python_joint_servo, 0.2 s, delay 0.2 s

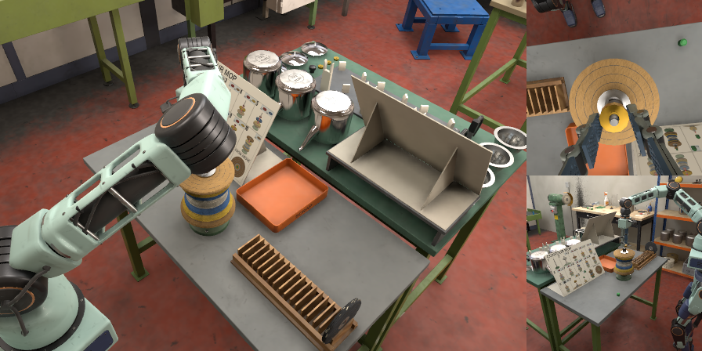R joints 35 58 75 93 -58 76 -128, 549 91 285, 0 0 -100, 3 100 0, 39. Torso joints 435. Base. Camera -34 -514 1046, 57 40 -71, 61 -79 4
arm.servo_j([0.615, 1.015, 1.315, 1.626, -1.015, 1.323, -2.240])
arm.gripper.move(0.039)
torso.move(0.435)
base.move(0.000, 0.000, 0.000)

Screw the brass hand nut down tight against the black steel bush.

arm.servo_j([0.603, 0.986, 1.280, 1.627, -0.983, 1.297, -1.966])
arm.gripper.move(0.030)
